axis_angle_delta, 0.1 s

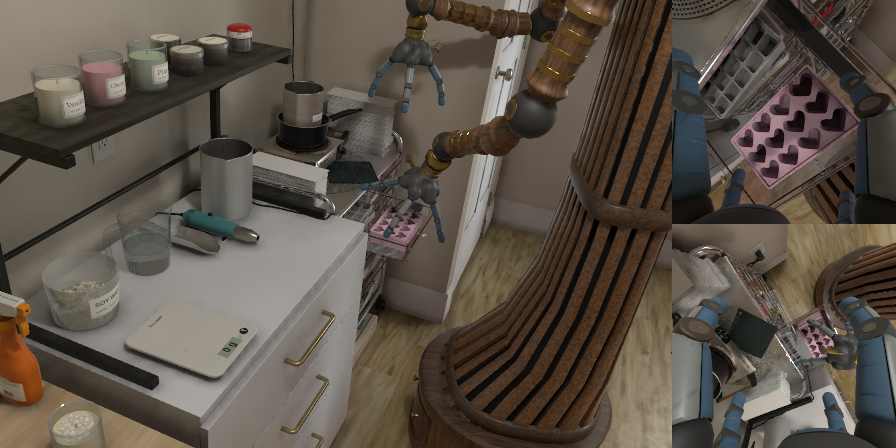R 458 -368 392, 0 0 -100, 0 100 0, 195, tips 0 -110 179, 109 0 179, 0 109 179, -109 0 179. L 428 -166 76, 36 -11 -93, -26 -96 2, 195, tips 0 110 179, 143 0 160, 0 -110 179, -146 0 157. Camera 453 1532 992, 9 -86 -50, -99 -14 8

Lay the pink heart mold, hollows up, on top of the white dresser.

right position: 0.1 0.0 0.0
left position: 0.0 0.1 -1.5; rotation: 0.98 -0.18 0.11 0.7; thumb: 0.0 0.0 0.0; index: 0.4 0.0 -0.4; middle: 0.0 0.0 0.0; ring: 0.0 0.0 0.0
